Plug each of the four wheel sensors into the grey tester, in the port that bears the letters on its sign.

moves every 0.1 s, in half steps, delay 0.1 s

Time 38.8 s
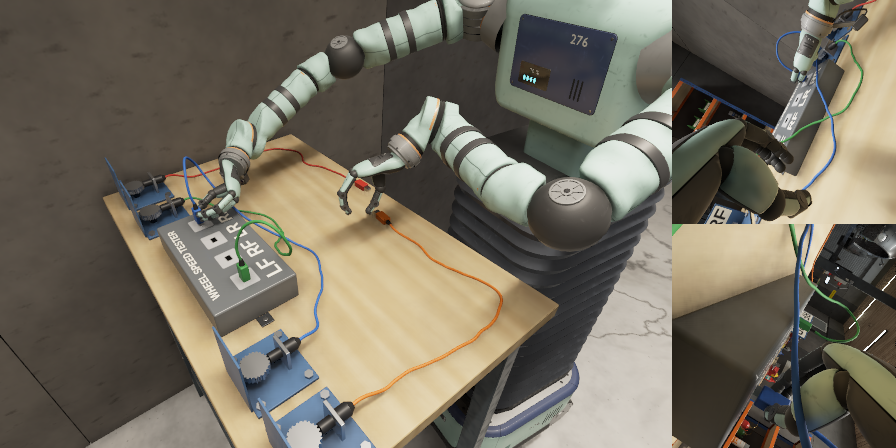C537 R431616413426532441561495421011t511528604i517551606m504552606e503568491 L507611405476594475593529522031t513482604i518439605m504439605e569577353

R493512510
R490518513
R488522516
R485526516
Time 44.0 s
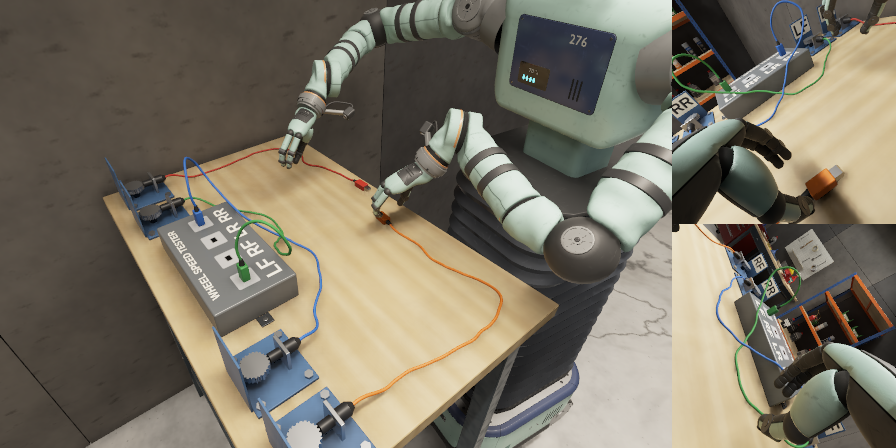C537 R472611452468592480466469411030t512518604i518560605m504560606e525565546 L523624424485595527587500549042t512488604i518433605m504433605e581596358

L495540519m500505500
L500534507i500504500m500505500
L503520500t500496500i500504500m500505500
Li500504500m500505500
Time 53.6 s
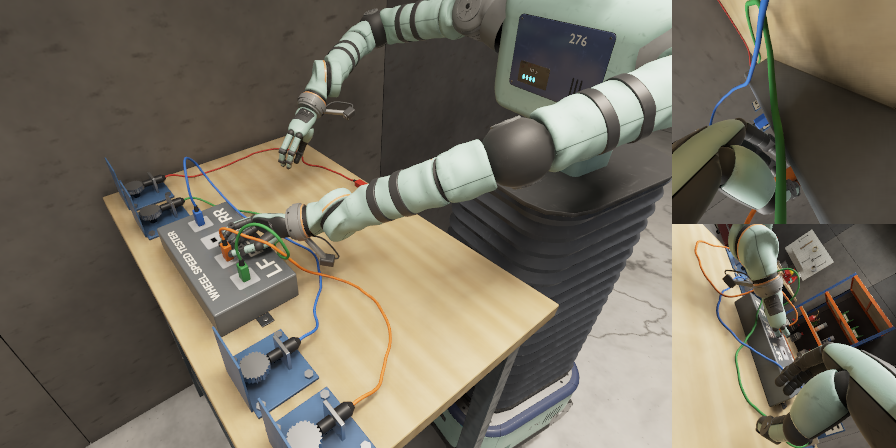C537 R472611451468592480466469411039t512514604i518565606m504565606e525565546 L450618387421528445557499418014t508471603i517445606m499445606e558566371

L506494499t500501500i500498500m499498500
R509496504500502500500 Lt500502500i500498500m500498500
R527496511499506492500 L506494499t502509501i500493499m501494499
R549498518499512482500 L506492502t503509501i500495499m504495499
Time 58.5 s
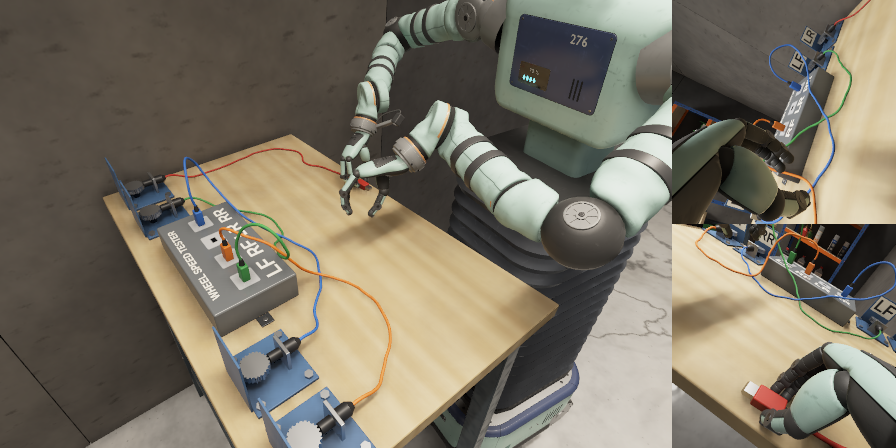C537 R510632464519595476421500438017t512522605i518551605m504551605e543572557 L508610404472592473595531508030t512482604i518439605m503439606e574583351

Rt501511498i500495499m500499499
Rt502519495i500490497m500497498
Rt502523492i499486495m500494497
Rt502520493
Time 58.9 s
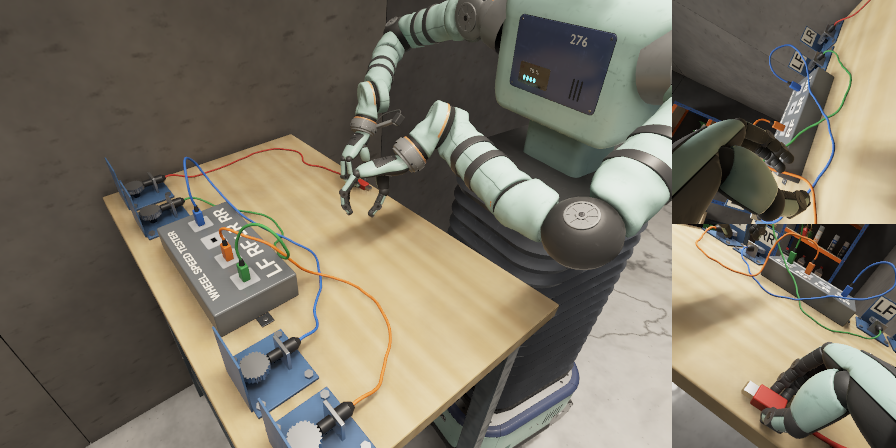C537 R510633464519595476421500438013t513525604i518550605m504552604e543573557 L508610404472592473595531508030t512482604i518439605m503439606e574583351

R503500500t502520493i499486495m500493498
hold
R503496500500500500500
R502478497501494508500
R499458494502488517500
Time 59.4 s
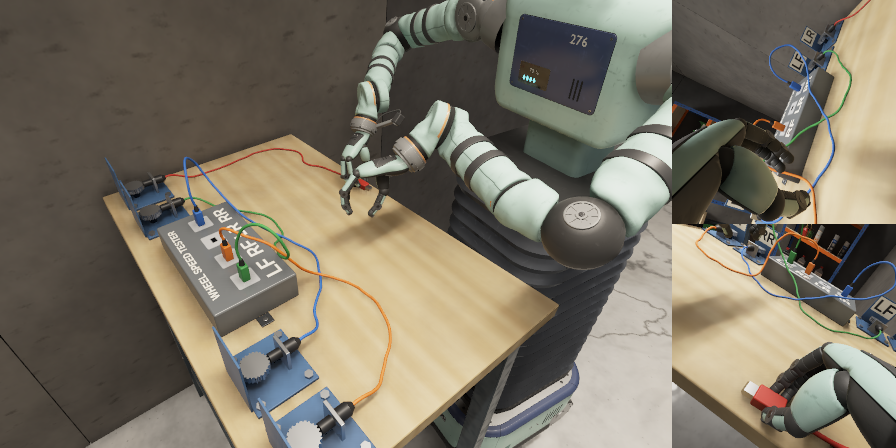C537 R510631463517596477422498437013t513525604i518550605m504551605e543572557 L507611404473592473595531508030t512482604i518439605m503439606e574583351

R496452489502484524500t501514495i499490496m500495498
R492452484503480530500
R487454480503480530500
R484458478504480528500
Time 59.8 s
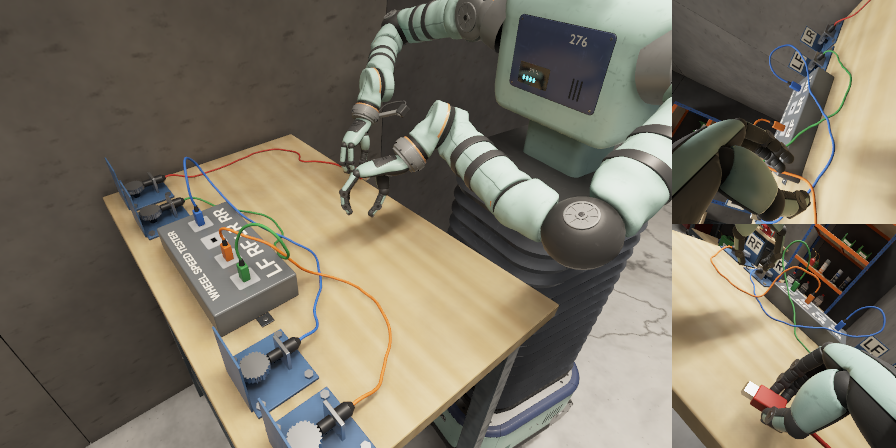C537 R507621461500598480434485427013t512524604i518549605m504551605e540568557 L508610404472592473595531508030t512482604i518439605m503439606e574583351

R479462474503480530500
R475464471503480530500
R472466468503480530500
R471468465503480530500
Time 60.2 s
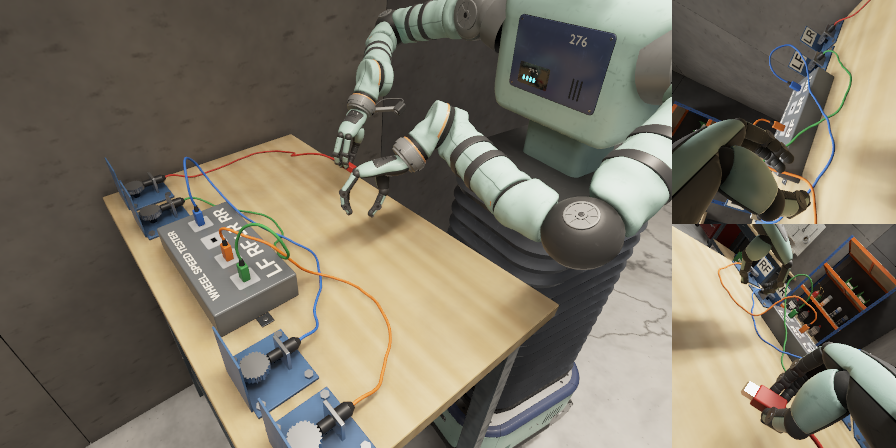C537 R500614454481596481451474417013t512524604i518549605m504551605e535568554 L507610404473592473595531508030t512482604i518439605m503439606e574583351

R468472463503480530500
R465472460503480530500
R462474458503480530500
R460478457503480530500
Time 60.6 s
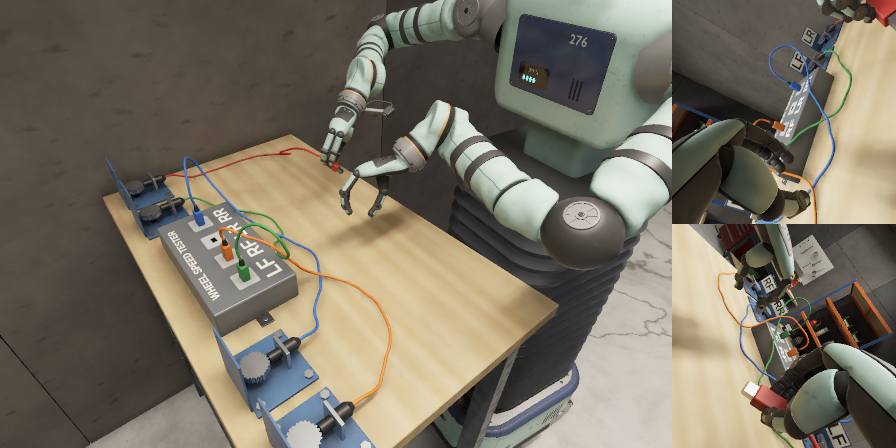C537 R493609447465591479469468411013t512524604i518549605m504551605e531569549 L508610404473592473595531508030t512482604i518439605m503439606e574583351

R458480456503480530500t502516495
R457482454503480530500t503519494i499489495
R457484454503480530500t503521493i499487495m500494497
R457486454503480530500
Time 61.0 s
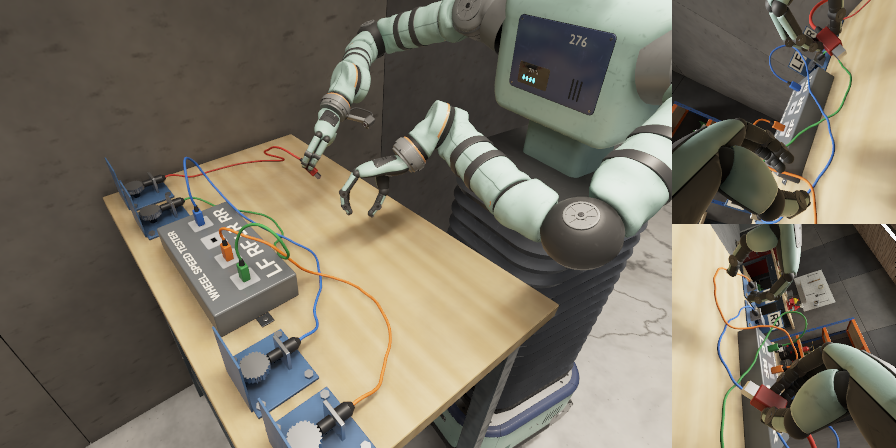C537 R480604435447580473494465407013t513525604i518550605m504551605e522571540 L507610404473592473595531508030t512482604i518439605m503439606e574583351

R455488453503480530500
R454490452503480530500i499486494
R452492454503480530500
R454494455503480530500
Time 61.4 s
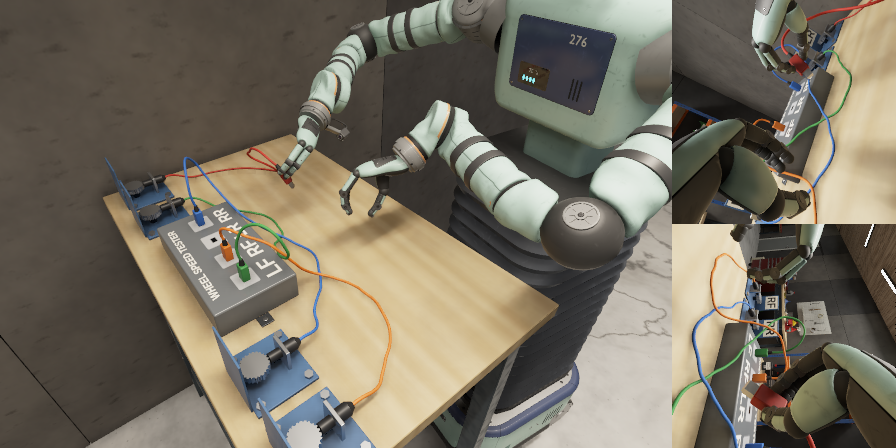C537 R469603424435568466516468407012t513525604i517550605m504550604e515570530 L507610404473592473595531508030t512482604i518439605m503439606e574583351

R454498458503480530500
R456500456503480530500
R456500459503480530500
R458502460504480531500
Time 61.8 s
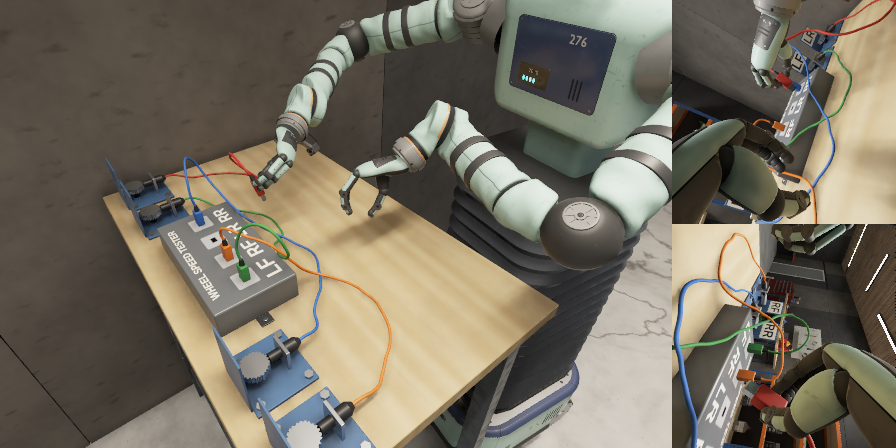C537 R458603414427552456537476410012t513525604i517550605m504550604e508566519 L507610404473592473595531508030t512482604i518439605m503439606e574583351

R458506460504480531500
R458508463503482530500
R461510465504482528500
R464512468502482527500t501521493
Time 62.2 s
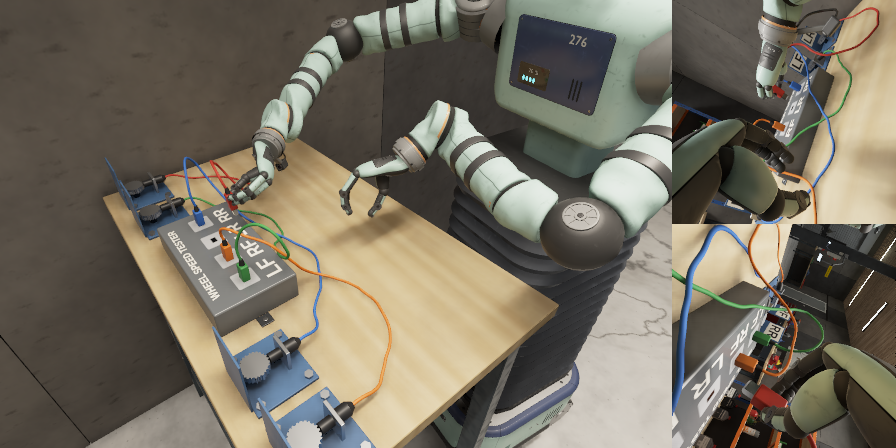C537 R447605406424536446555489417012t513525604i517550605m504550604e503563506 L507611404473592473595531508030t512482604i518439605m503439606e574583351

R466514472502488517500
R471514475502496507500
R483506482
R494500491
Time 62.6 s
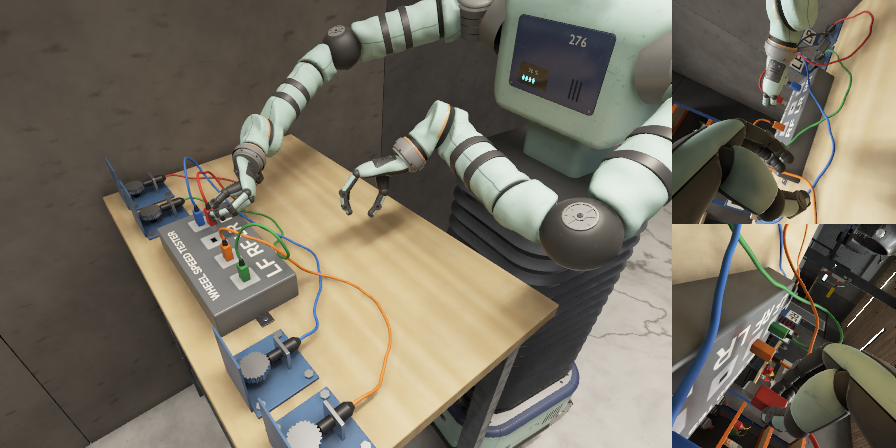C537 R441608400425531441560494420012t513525604i517550605m504550604e502564495 L507611404473592473595531508030t512482604i518439605m503439606e574583351

R500498497t500515496i500490497m500497499
hold
Ri500490496
hold
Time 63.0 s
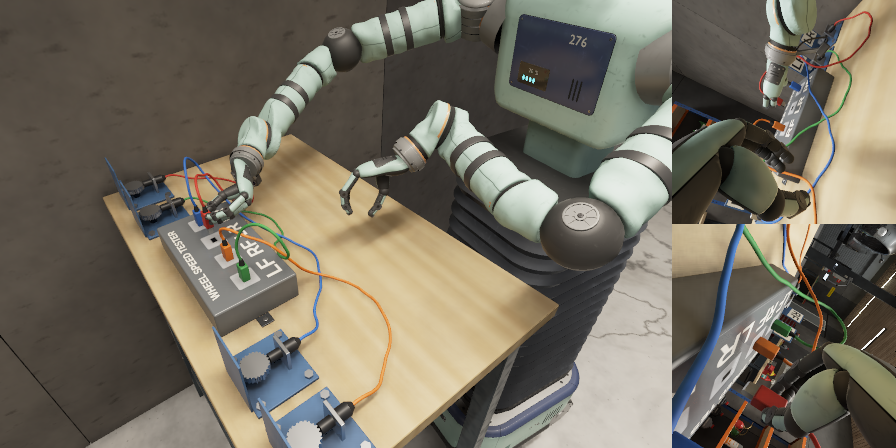C537 R440608400425531442560494420013t512525605i517550605m504551605e502564494 L508610404472592473595531508030t512482604i518439605m503439606e574583351

hold
R503504502502498501500
R505512504503496502500
R505514504
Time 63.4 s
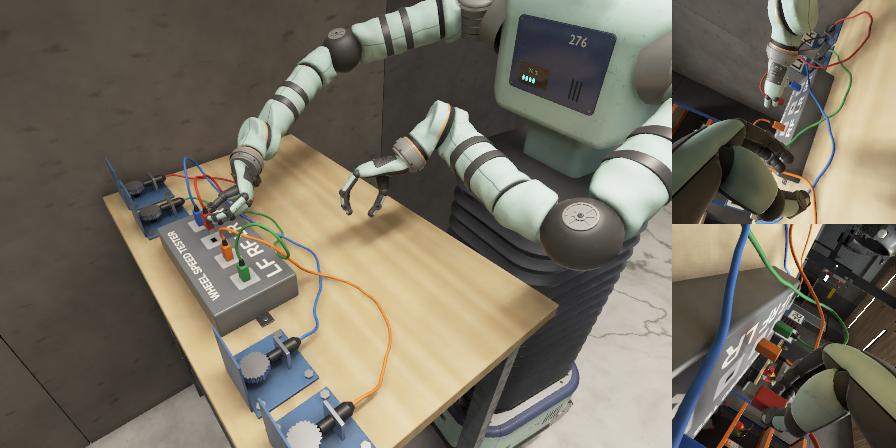C537 R440610400425531441561496421013t512524605i517550605m504551605e502565494 L508610404472592473595531508030t512482604i518439605m503439606e574583351

R504516501
R503514500
R503510500
R506508499
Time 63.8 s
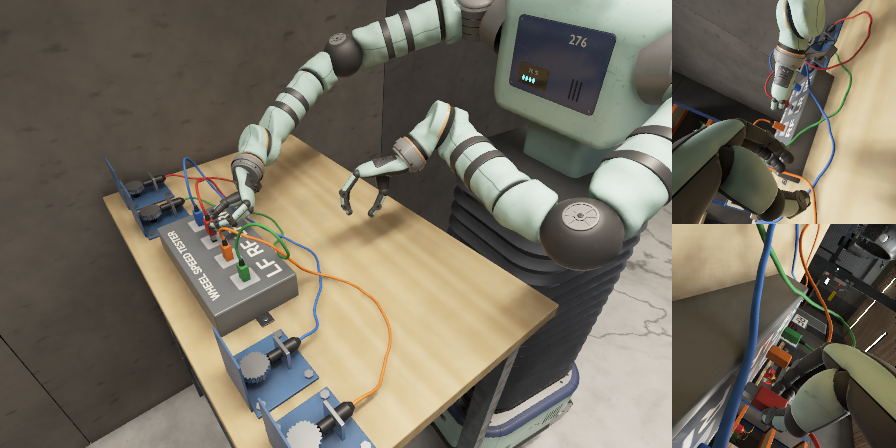C537 R440614400426531441561496421013t512524605i517550605m504551605e503567492 L507610404473592473595531508030t512482604i518439605m503439606e574583351

R504508501
R502506501t502516495m500495498
Rt503518494i500488496
Rt503520493i500486495m500494498 L500498500
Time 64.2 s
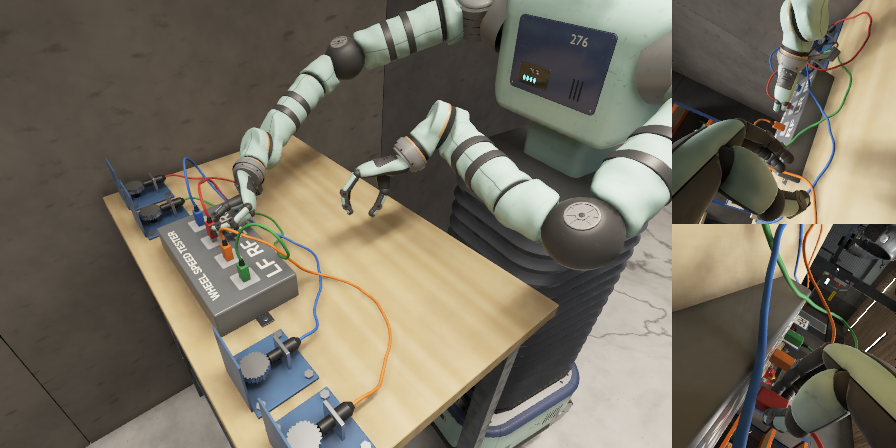C537 R441615400426531441561496421013t511525605i517550605m503551605e504568491 L508610404472592473595531508030t512482604i518439605m503439606e574583351

Rt504521492i500486494m500493497
Rt504525489i499483492m500491496
R500502503t507537479i499474485m501486493
R499504504t508542474i499471483m501485492
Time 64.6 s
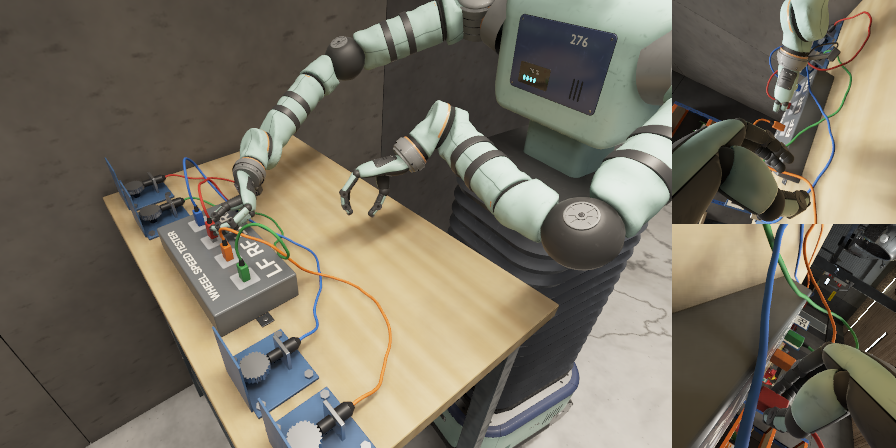C537 R441615400426531441561496421012t510526604i515550605m503550604e504568491 L508610404472592473595531508030t512482604i518439605m503439606e574583351

R499504504i501470482m501485492
R498506506502500501500m501484492
R495506506t509542474
R494510508
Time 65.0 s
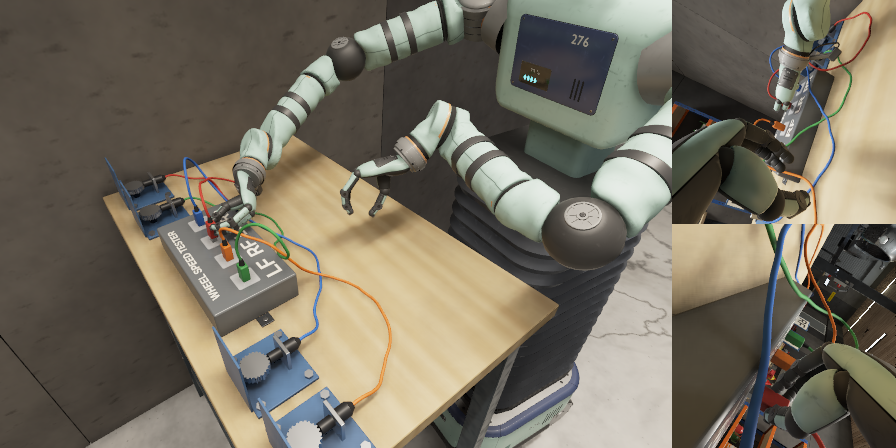C537 R440615400426530440562496421011t512526604i517550605m504551604e504569491 L508610404472592473595531508030t512482604i518439605m503439606e574583351

R491514511
R490516513
R489522514t507542473i498470483m500485493
R485526516
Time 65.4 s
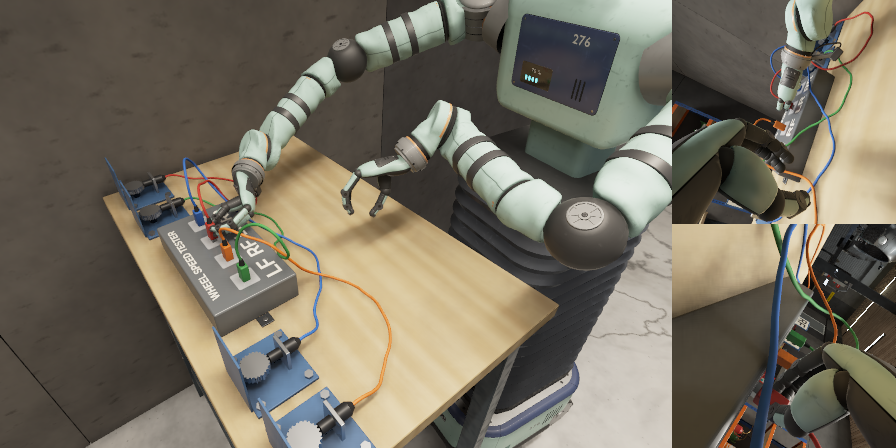C537 R440616401426530440562495422011t513527604i517551605m505551605e504570490 L508610404472592473595531509030t512482604i518439605m503439606e574583351

R486528515
R486530512
R487530510
R488528509
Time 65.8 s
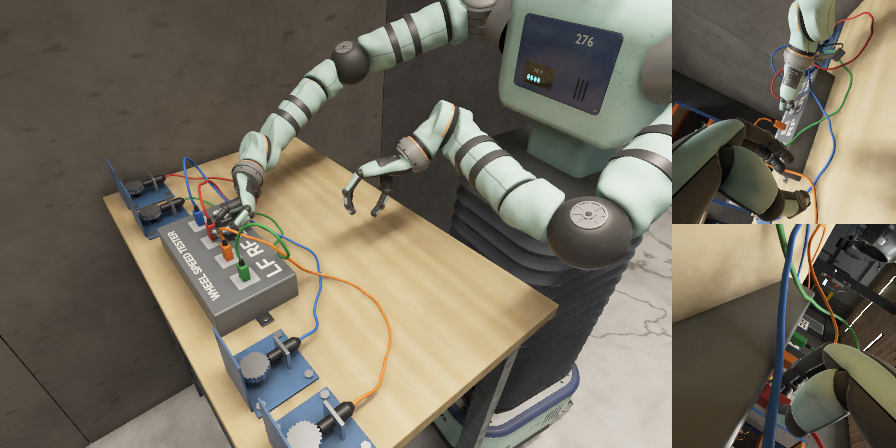C537 R440618401426530439562495422011t510529603i518553606m507553606e505571488 L509610404472592473595531509030t512482604i518439605m503439606e574583351

R490522507t509539474i498467481m497482491
R493520510
R491520508
hold
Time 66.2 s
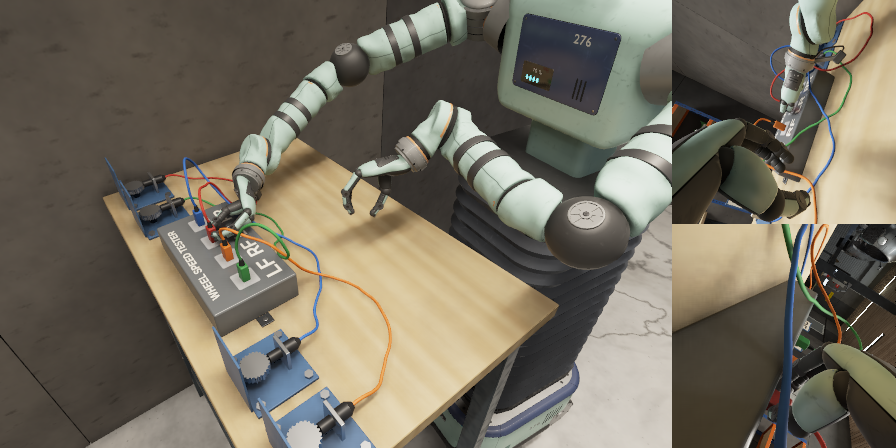C537 R440618401426530440562495422011t508530603i517553606m506554606e505572488 L508610404472592473595531508030t512482604i518439605m503439606e574583351

hold
R496506505t505522490i499482493m499490496
R502494501t501500500i500499500m500499500
R502492501t500499500i500501500m500501500
Rt500499500i501502500m501502500
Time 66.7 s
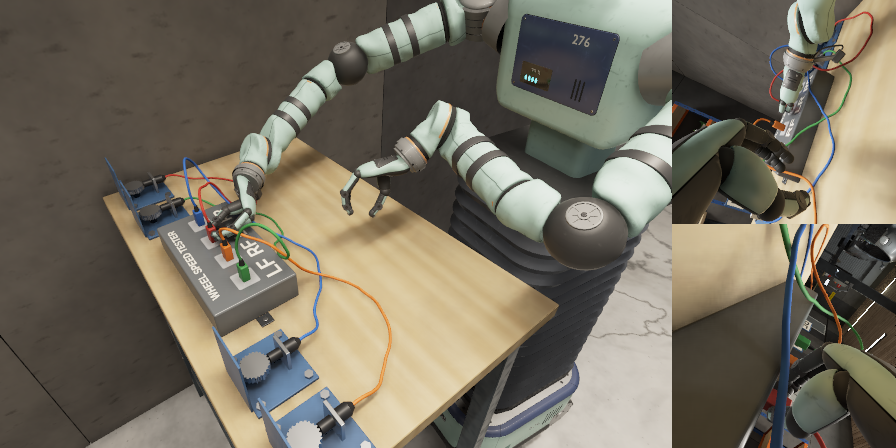C537 R440618400426531440562496421014t509527603i517553606m505554606e504570490 L507611404473592473595531508030t512482604i518439605m503439606e574583351

R503494502t499499500i500502500m500502500
Rt499498500i500502500m500502500
R504496501t501491500i500507499m499508499
R506494502t503492501i500506499m499507499
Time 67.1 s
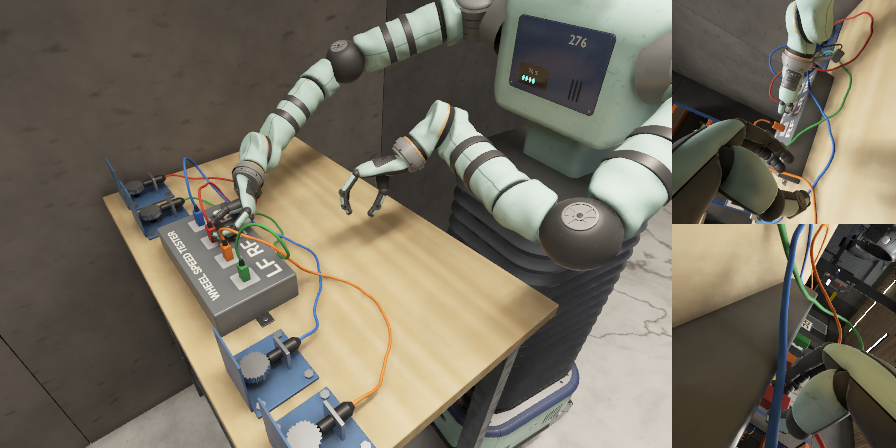C537 R440618401426531441561497421018t508526603i517557606m506557606e504570491 L507610404472592473595531508030t512482604i518439605m503439606e574583351

R515480507i500504499m498503499
R529466512t503497501i500501500m499499500
R547458518i500499500m499498500
R561456522
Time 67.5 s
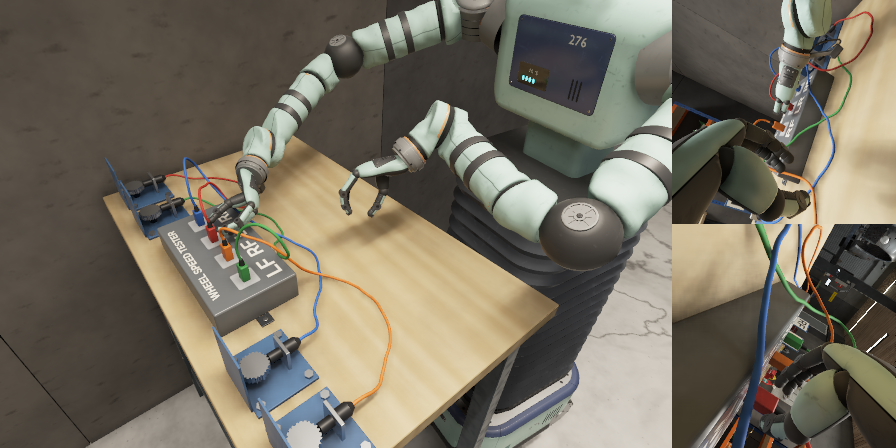C537 R443614402425531441561497421030t511519604i517562605m504562605e503568497 L507610404473592473595531508030t512482604i518439605m503439606e574583351

R573456530
R581460539498500499500
R584468549499502494500
R580472556499508489500
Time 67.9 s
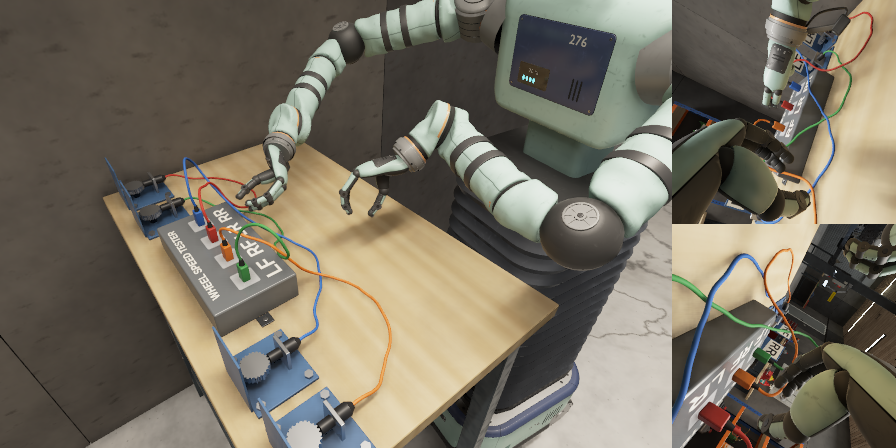C537 R460604411425531442560496420030t512518605i517561605m504561605e508566520 L508610404472592473595531508030t512482604i518439605m503439606e574583351

R573476566498512483500
R565480573497516480500
R553484573499518479500
R536488568498520476500
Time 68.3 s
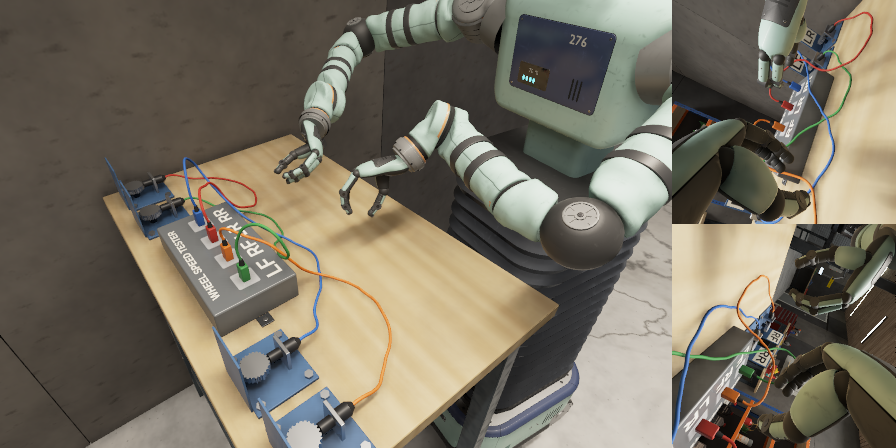C537 R475600426424541450550488414030t512518605i517561605m504561605e519568538 L507610404472592473595531508030t512482604i518439605m503439606e574583351

R520492550497522475500e538510539
R508498529498520476500e523514520
R503500512499512484500
hold
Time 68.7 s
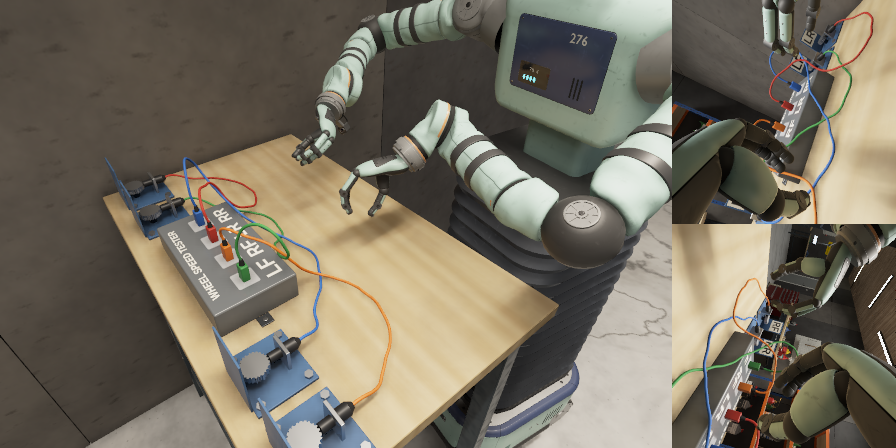C537 R479600436426554460534479408030t512518605i517561605m504561605e524569543 L508611404473592473595531508030t512482604i518439605m503439606e574583351

R502496501500502500500
hold
hold
R504498498
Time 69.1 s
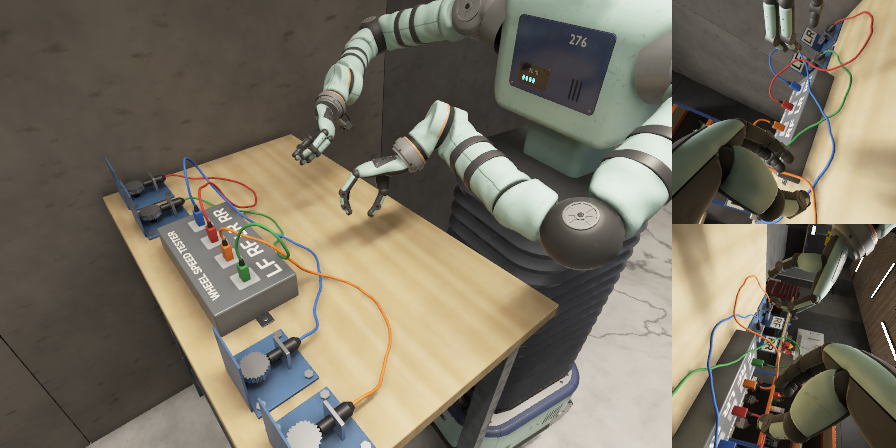C537 R479600437426555461533479408030t512518605i517561605m504561605e525569544 L507610404472592473595531508030t512482604i518439605m503439606e574583351

hold
hold
hold
hold
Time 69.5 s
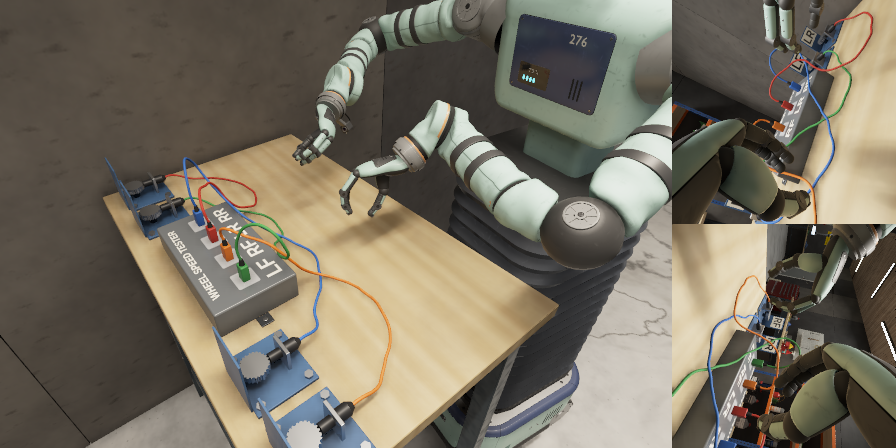C537 R479600437426555461533479408030t512518605i517561605m504561605e525570544 L507610404473592473595531508030t512482604i518439605m503439606e574583351

R503496500
hold
hold
hold
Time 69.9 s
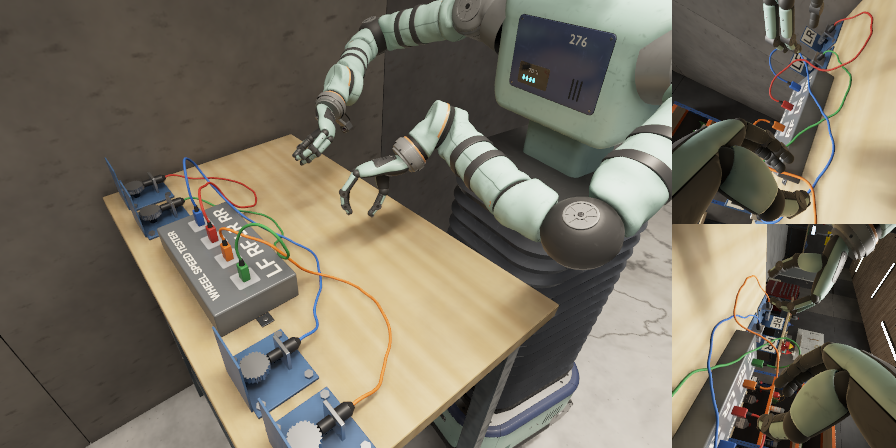C537 R479600437426555461533479408030t512518605i517561605m504561605e525569544 L507610404472592473595531508030t512482604i518439605m503439606e574583351

hold
hold
hold
hold
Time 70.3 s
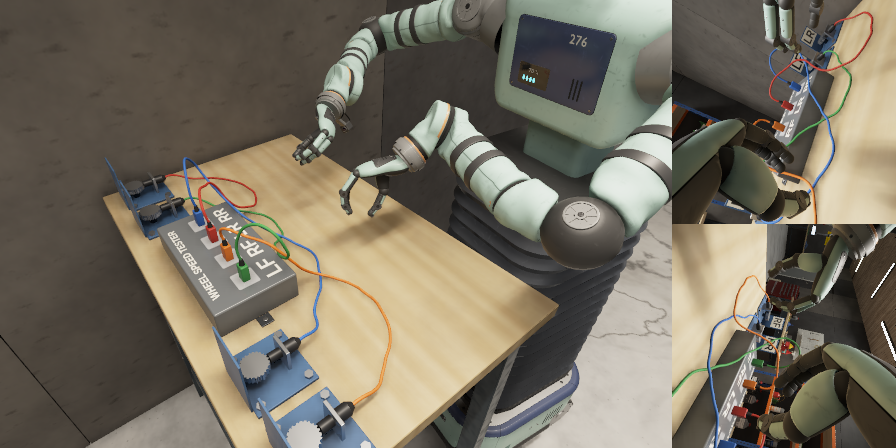C537 R479600437426555461533479408030t512518605i517561605m504561605e525569544 L507610404472592473595531508030t512482604i518439605m503439606e574583351

done
